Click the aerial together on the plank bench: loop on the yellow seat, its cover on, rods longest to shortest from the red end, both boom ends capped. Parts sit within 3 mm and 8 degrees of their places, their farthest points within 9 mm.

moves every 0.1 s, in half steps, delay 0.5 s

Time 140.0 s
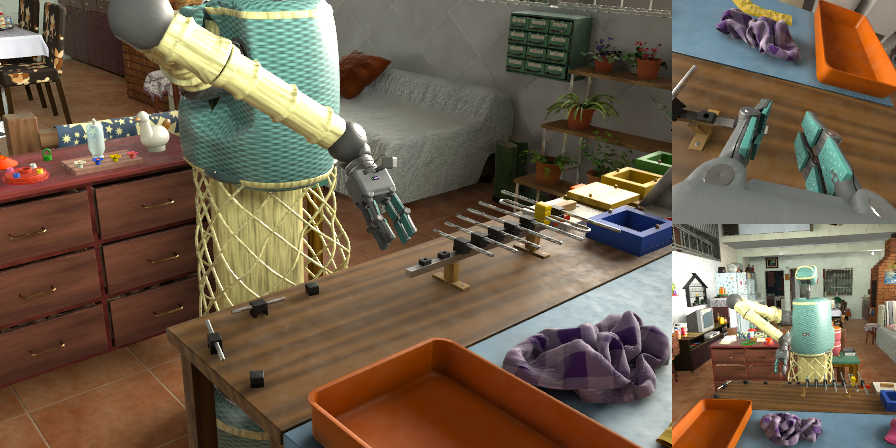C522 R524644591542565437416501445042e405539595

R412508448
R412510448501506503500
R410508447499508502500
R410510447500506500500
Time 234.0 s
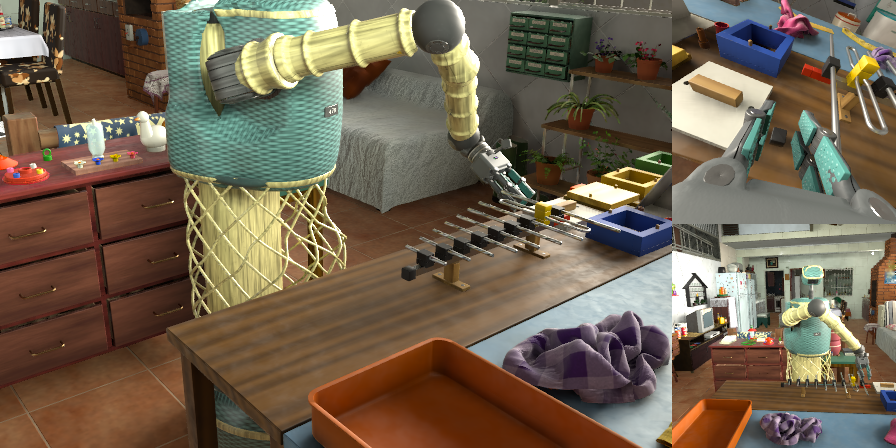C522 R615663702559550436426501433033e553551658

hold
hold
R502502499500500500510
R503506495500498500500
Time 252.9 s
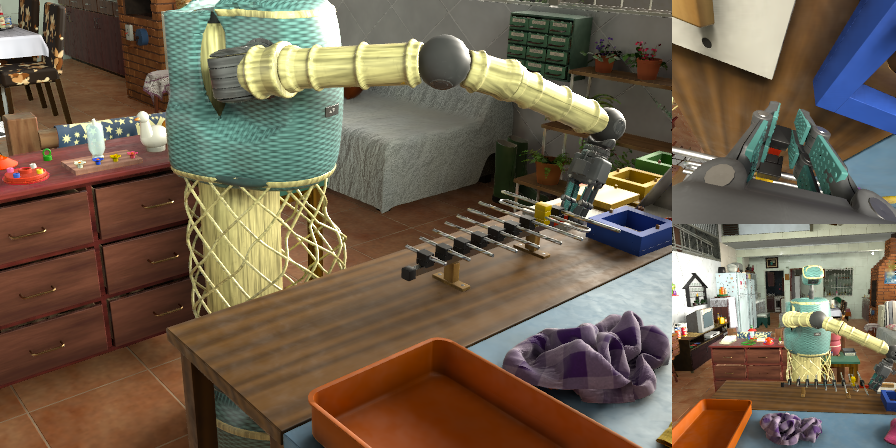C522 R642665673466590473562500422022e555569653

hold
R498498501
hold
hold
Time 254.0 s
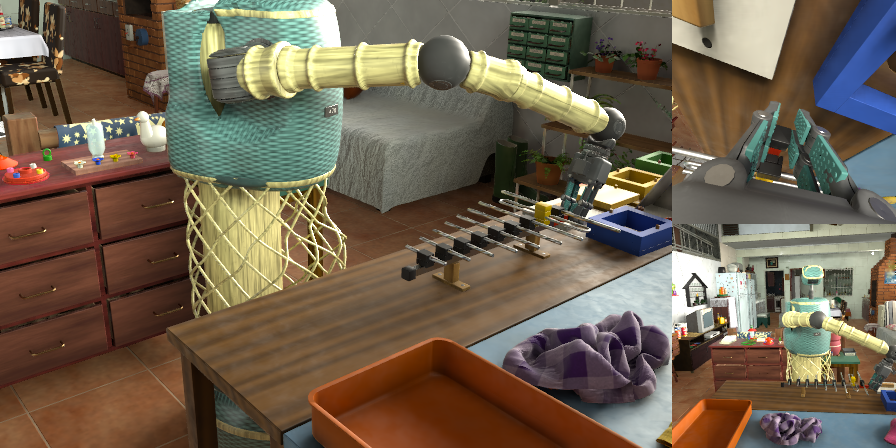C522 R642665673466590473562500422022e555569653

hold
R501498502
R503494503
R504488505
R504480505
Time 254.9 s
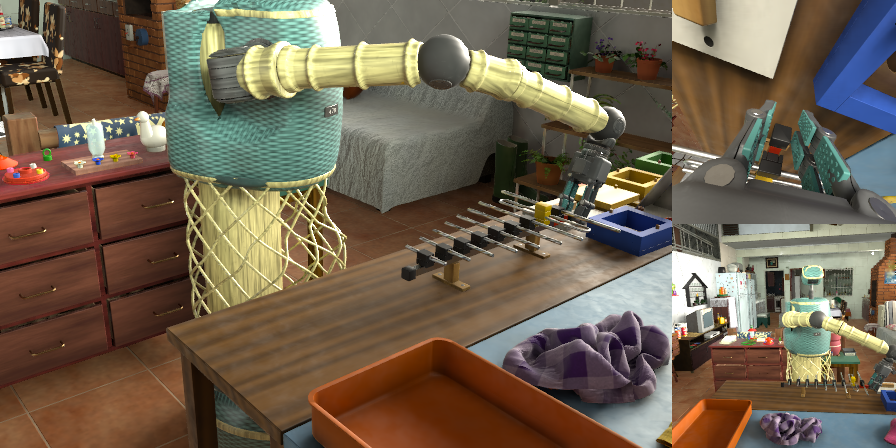C522 R642664673466590472563500422032e555569653

R490440522
R487442524
R482448523
R483456520
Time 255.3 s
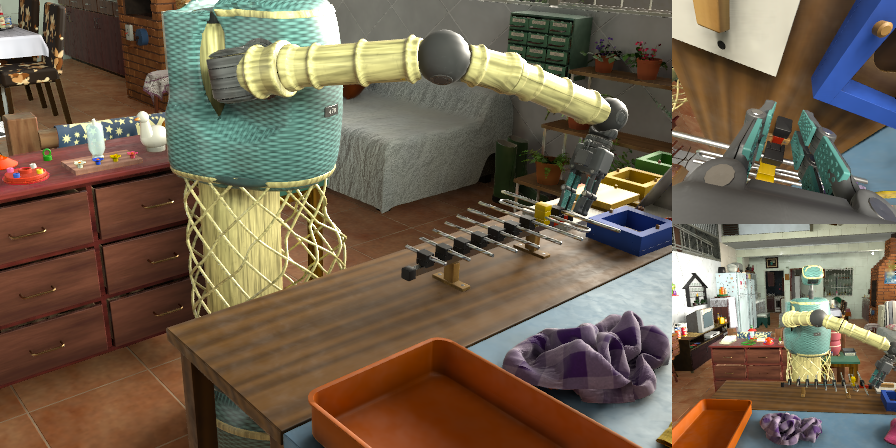C522 R643656675466590473562500422032e555564655

R486468514
R492478509
R497490505
R498496501
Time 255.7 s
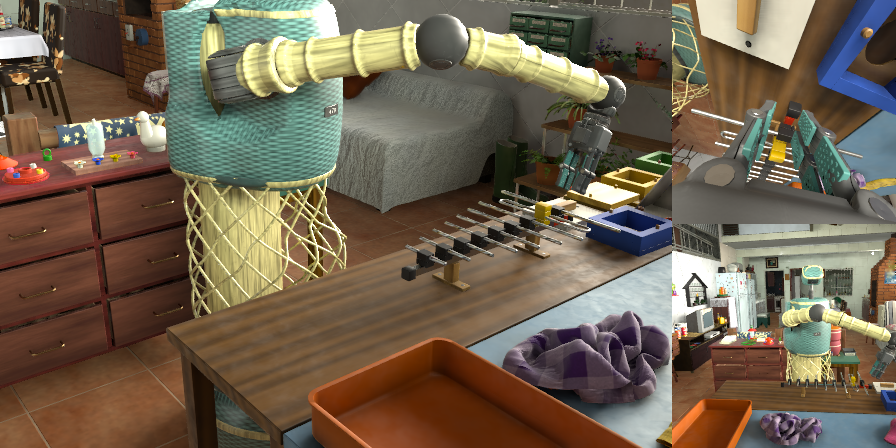C522 R641645679466590473562500422032e553557654

hold
hold
hold
hold
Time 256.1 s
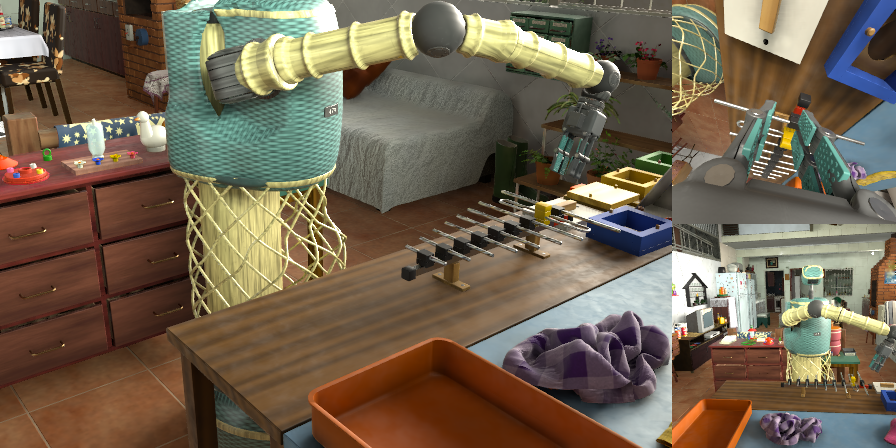C522 R638638683466590473562500422032e551551653

hold
hold
hold
hold
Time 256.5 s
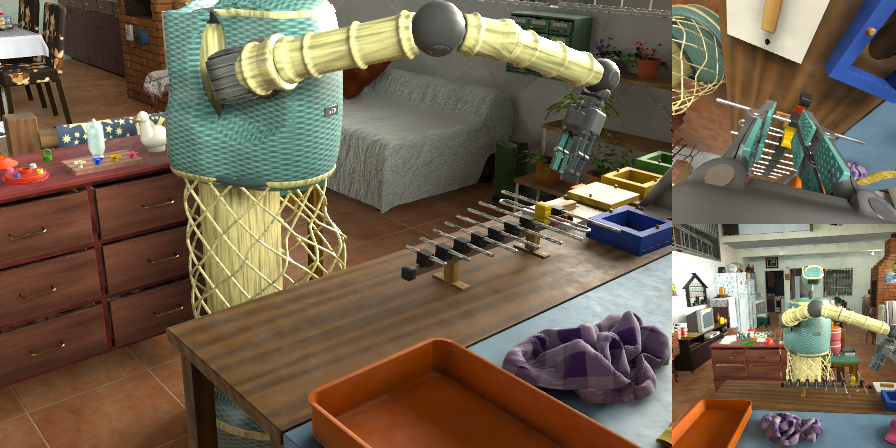C522 R638637683466590473562500422032e551551653

hold
hold
hold
hold
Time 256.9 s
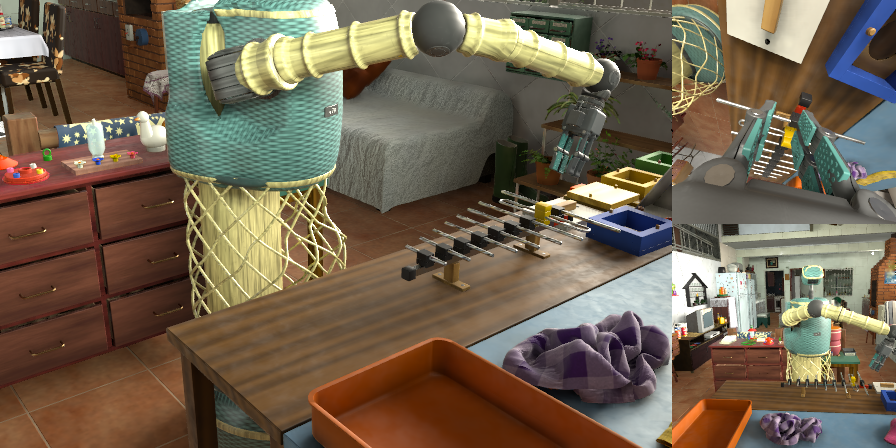C522 R638637683466590473562500422032e551551653

done
